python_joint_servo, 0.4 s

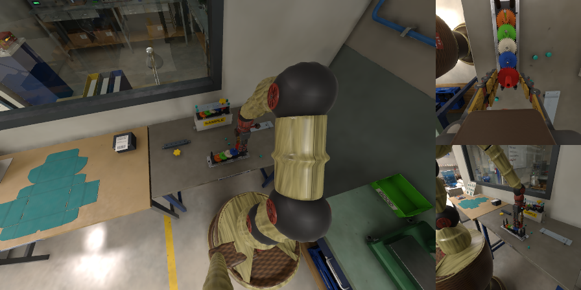R joints 14 1 38 106 0 35 -102, 467 -113 121, -1 0 -100, 100 -3 -1, 52. Torso joints 273. Base. Camera 43 169 891, 51 -17 -84, -31 -95 0
arm.servo_j([0.253, 0.023, 0.659, 1.851, -0.007, 0.609, -1.786])
arm.gripper.move(0.052)
torso.move(0.273)
base.move(0.000, 0.000, 0.000)

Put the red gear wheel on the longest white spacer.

arm.servo_j([0.257, 0.027, 0.662, 1.850, -0.007, 0.603, -1.790])
arm.gripper.move(0.043)
